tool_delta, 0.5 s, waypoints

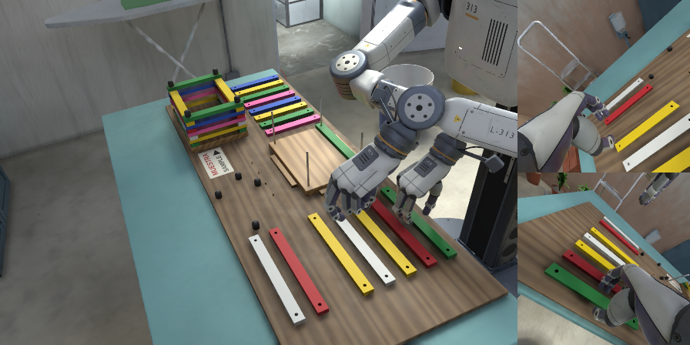R 283 719 700, 0 100 0, -93 0 -38, 35, tips 15 22 125, 24 72 125, 6 71 125, -10 40 66, -21 39 60. L 114 568 581, 0 100 0, 96 0 28, 36, tips 15 -21 124, 24 -72 125, 6 -72 125, -10 -40 66, -21 -39 59. Base. Camera 756, -6 63 78, 99 10 0

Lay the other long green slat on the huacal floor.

R500500512500500500483t500508500i500490501m500493500r500499500l500500500 L500500500500500500499t500500500i500500501m500500500r500500500l500500500
